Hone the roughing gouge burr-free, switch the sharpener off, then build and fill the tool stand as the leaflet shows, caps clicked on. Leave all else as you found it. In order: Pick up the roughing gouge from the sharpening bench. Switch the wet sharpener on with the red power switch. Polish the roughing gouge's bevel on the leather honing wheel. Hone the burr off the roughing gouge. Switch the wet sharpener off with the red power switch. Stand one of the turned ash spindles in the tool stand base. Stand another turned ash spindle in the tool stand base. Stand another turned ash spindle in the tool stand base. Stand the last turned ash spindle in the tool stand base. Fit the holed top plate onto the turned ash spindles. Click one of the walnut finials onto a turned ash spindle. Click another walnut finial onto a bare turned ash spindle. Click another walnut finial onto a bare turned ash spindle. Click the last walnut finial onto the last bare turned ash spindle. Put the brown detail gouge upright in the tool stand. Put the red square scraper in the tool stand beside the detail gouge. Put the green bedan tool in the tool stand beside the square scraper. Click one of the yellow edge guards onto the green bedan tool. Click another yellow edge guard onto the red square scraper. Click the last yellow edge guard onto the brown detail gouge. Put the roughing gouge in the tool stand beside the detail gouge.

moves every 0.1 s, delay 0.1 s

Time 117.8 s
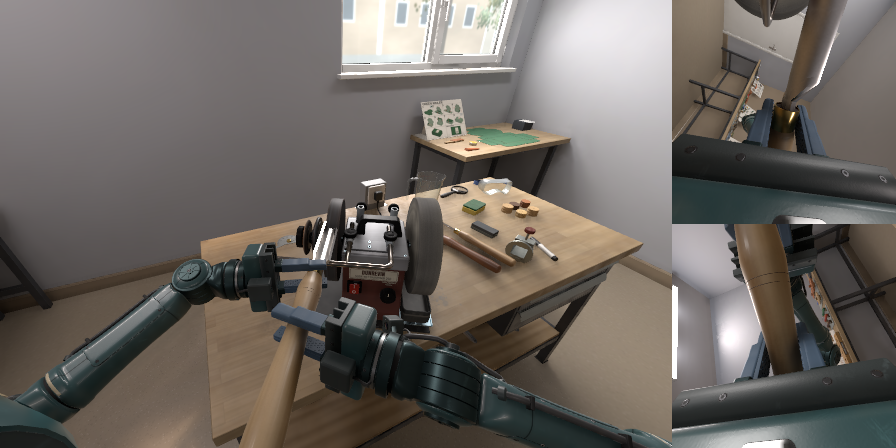C533 R478581310409504541498599485030e597591261 L494585339600499507498401516026e397600274 E516532

hold
hold
hold
hold
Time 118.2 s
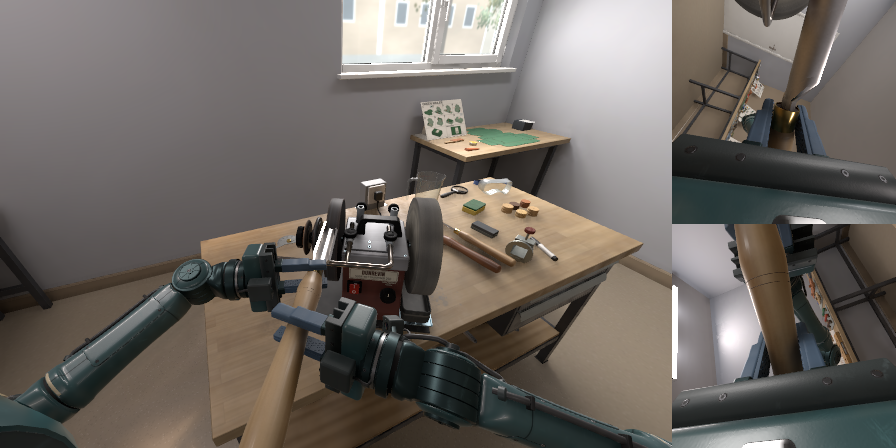C533 R478581310409504541498599485030e597591261 L494585338600499507498401516026e397600274 E516532

hold
hold
hold
hold
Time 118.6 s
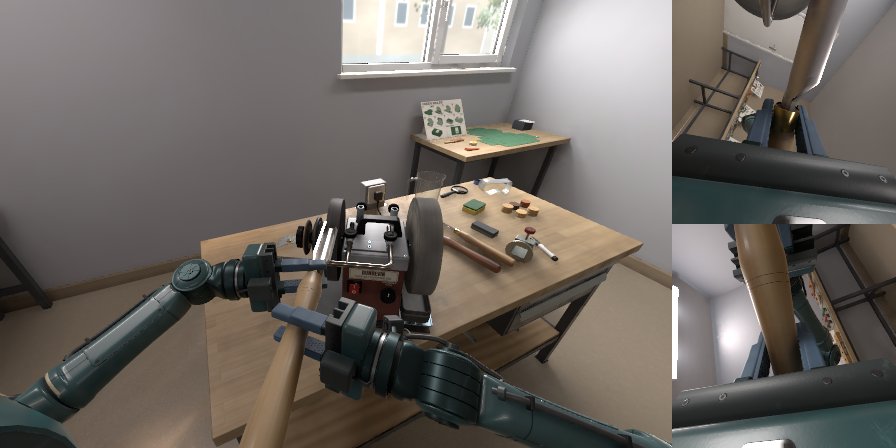C533 R478581310409504541498599485030e597591261 L494585338600500507498401516026e397600274 E516532

hold
L500501500
hold
hold
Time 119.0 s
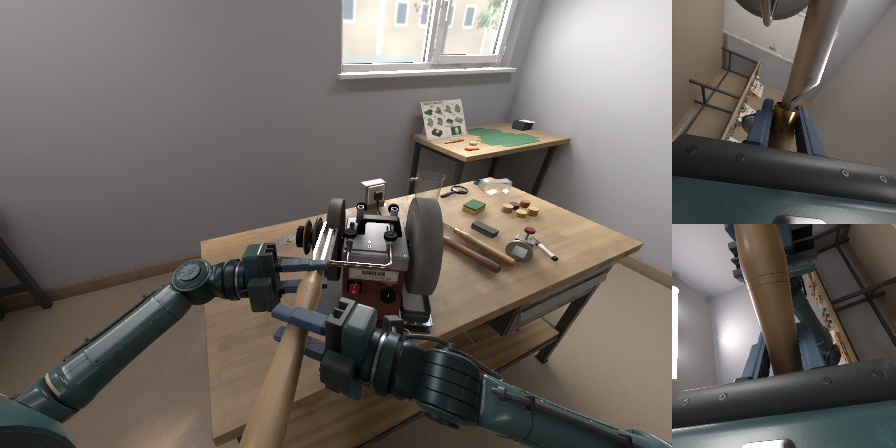C533 R478582310409504541498599485030e597591261 L494585338600499507498401516026e397600274 E516532

hold
hold
hold
hold
